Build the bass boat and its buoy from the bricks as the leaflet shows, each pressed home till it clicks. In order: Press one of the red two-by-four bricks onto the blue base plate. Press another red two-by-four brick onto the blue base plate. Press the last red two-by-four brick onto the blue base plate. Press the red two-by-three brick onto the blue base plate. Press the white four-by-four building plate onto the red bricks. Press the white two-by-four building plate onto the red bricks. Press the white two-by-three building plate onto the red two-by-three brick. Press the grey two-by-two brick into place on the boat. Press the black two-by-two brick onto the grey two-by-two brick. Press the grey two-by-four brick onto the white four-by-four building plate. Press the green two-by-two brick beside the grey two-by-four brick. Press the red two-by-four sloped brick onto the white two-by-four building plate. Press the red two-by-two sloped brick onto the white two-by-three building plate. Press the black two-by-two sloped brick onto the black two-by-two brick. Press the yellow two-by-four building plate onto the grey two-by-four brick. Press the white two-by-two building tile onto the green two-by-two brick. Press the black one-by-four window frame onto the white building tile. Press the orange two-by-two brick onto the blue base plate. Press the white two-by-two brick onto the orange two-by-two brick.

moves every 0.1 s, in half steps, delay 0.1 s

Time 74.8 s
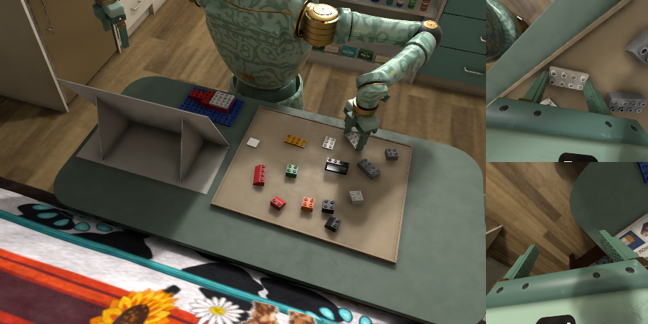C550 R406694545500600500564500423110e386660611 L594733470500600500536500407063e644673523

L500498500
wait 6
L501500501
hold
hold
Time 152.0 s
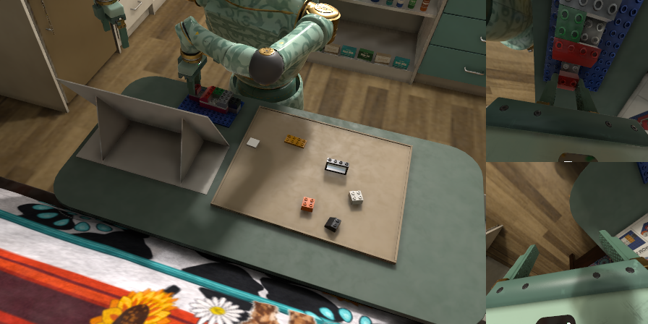C550 R406694545500600500564500423110e386660611 L467725521499600502461501408031e522664472

hold
hold
L500508500
L500512500
L500516500
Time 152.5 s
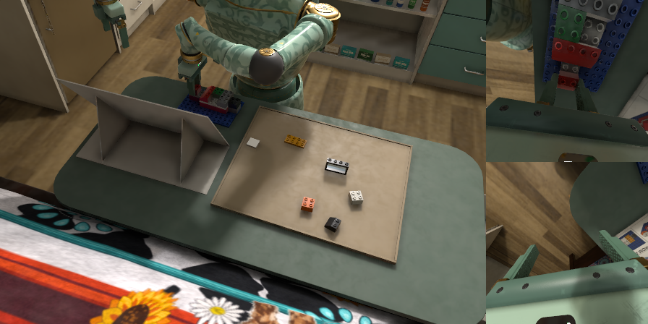C550 R406694546500600500564500423110e386660611 L467726521499600502461501408031e522664472

L500514500
L500514500
L500512500
L500508500
L500502500
L500500500
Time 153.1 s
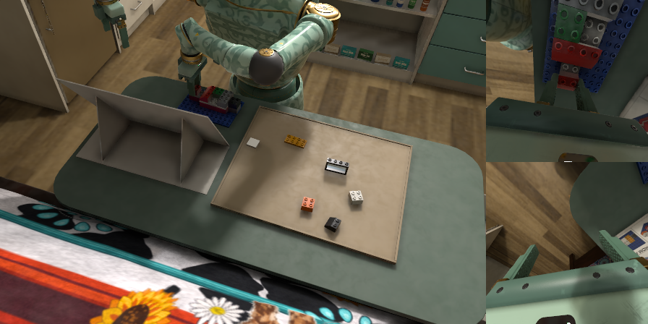C550 R406694545500600500564500423110e386660611 L467726521499600502461501408031e522664472

hold
hold
L500500500499500499511
hold
L501500501
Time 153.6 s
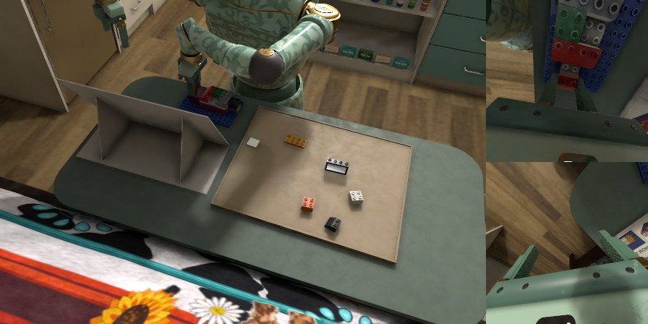C550 R406694545500600500564500423110e386660611 L467726521499600501461501408042e521664472

hold
L503484500
L504458496
L519442480500502500506
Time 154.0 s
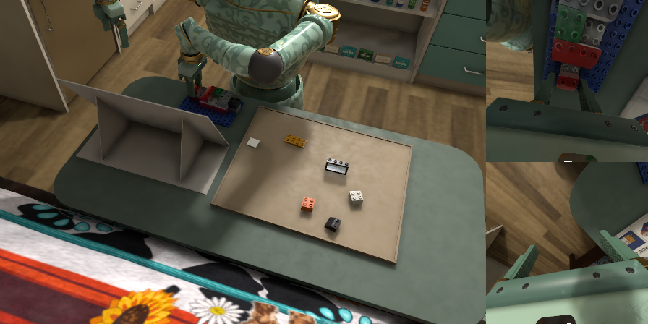C550 R406694545500600500564500423110e386660611 L468724521499600501461501408042e522661472

L546446455e559474468
L568462435500502500500
L578482425500504500500
L579494421501504499500
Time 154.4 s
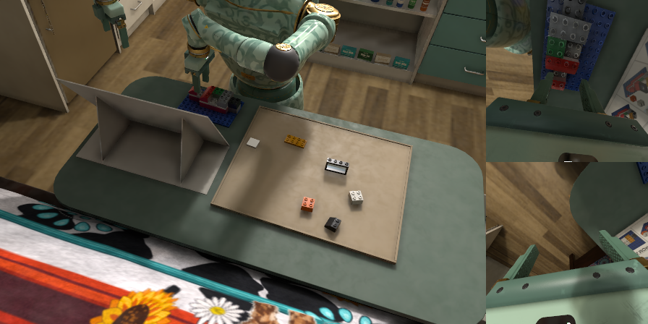C550 R406694545500600500564500423110e386660611 L478714510498600501460500409048e539657464

L578502419501504499500
L578506419500504497500
L578506419500504497500
L576504418499504499500e605526492
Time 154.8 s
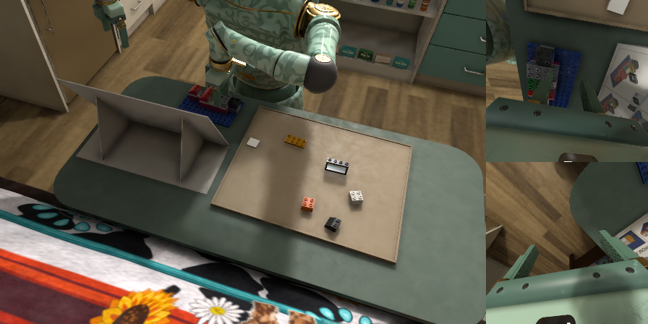C550 R406694545500600500564500423110e386660611 L495715492499600501457501410048e563661458

L575504417499504499500
L573506415499504499500
L571506415499504499500
L572504414500504497500
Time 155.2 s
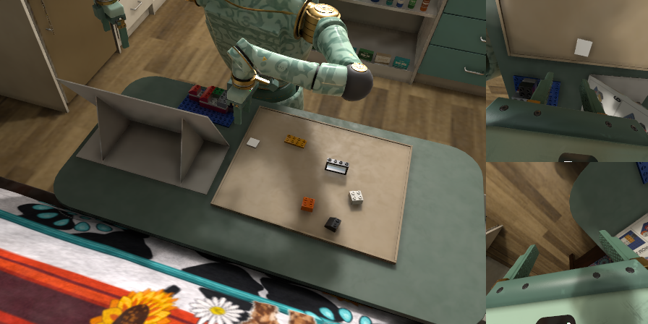C550 R406694545500600500564500423110e386660611 L511716474498600501454500411048e584666460

L571504412500504497500
L571506412499504499500
L569506411
L568506410499504499500
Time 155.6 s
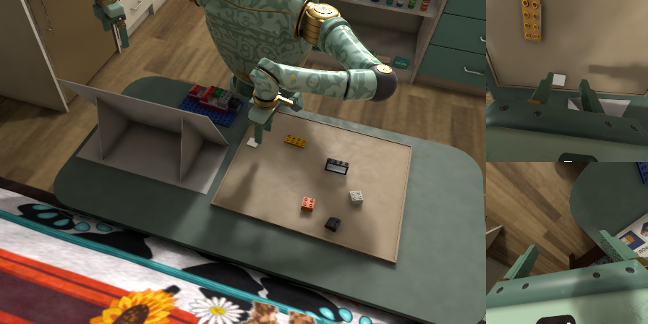C550 R406694545500600500564500423110e386660611 L526717455499600501451501413048e599670464

L568504410
L568504410499504499500
L568504407499504501500
L566506405497504500500
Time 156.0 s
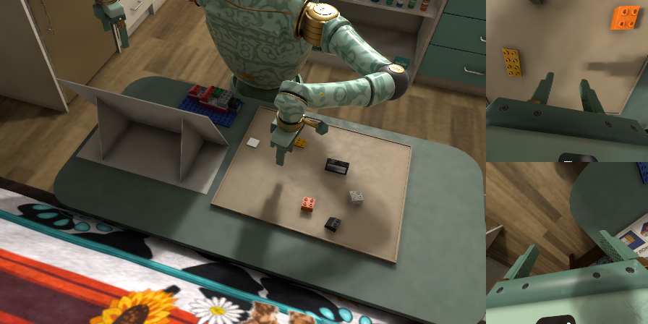C550 R406694545500600500564500423110e386660611 L540718436499600501449501414048e605672468

L566506405499504499500
L563504406499504499500
L562504404
L561508406496504499500
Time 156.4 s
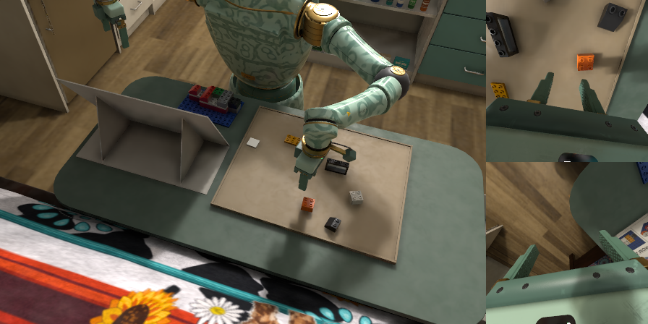C550 R406694545500600500564500423110e386660611 L554719416499600501446501416048e603674467

L561510406
L551516421499504499500
L534524444
L521522467496502499500
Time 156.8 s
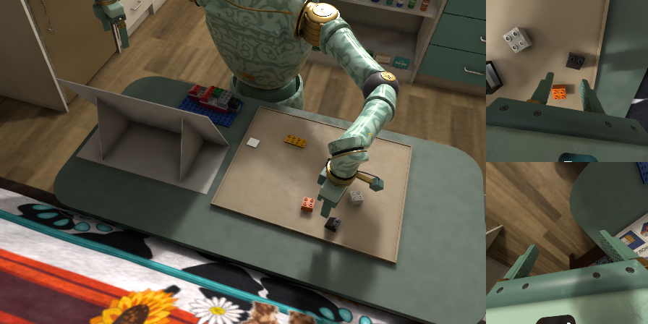C550 R406694545500600500564500423110e386660611 L566722398499600502444501417048e594676462

hold
hold
hold
L500500500
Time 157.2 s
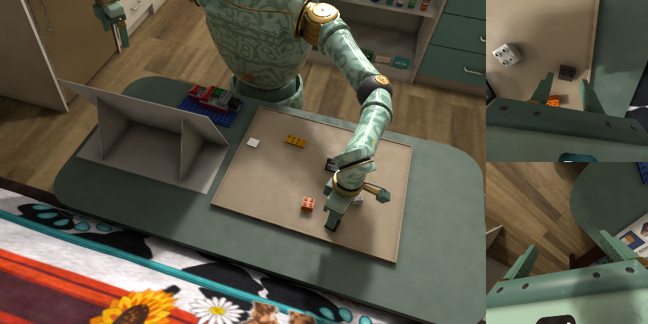C550 R406694545500600500564500423110e386660611 L568724395499600500443500418048e594676462

L500506500
L497518503
L496526504
L500530503
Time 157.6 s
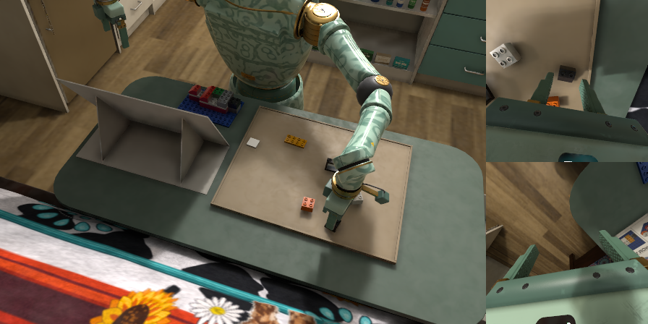C550 R406694545500600500564500423110e386660611 L567727395500600500443500418048e594678463

L501528501
L501520501
L499512501
hold
